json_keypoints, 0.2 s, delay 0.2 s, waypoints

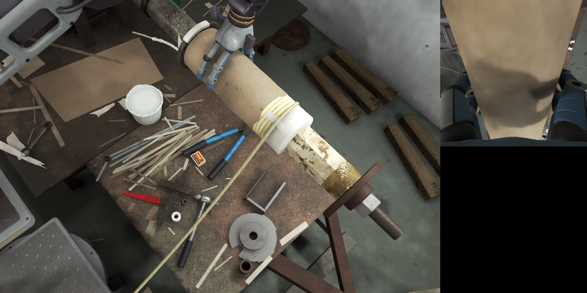R 810 -58 520, -28 -4 -96, 96 0 -28, 117, tips 19 -66 148, 18 67 147, -18 68 148, -18 -66 149. Camera 379 -470 1321, 31 29 -90, 75 -66 5
{"arm": {"points": [842.8, -52.3, 635.0, 743.5, -57.5, 538.9, 875.5, -57.7, 500.8], "thumb": [18.5, -66.1, 147.7], "index": [18.4, 67.3, 146.7], "middle": [-18.4, 68.0, 148.0], "ring": [-18.4, -66.0, 148.7]}}

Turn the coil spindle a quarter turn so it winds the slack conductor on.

{"arm": {"points": [847.5, -52.4, 631.3, 741.3, -57.4, 541.5, 874.2, -57.5, 494.8], "thumb": [18.5, -69.0, 147.6], "index": [18.4, 69.5, 147.2], "middle": [-18.4, 69.8, 148.6], "ring": [-18.4, -68.5, 148.7]}}
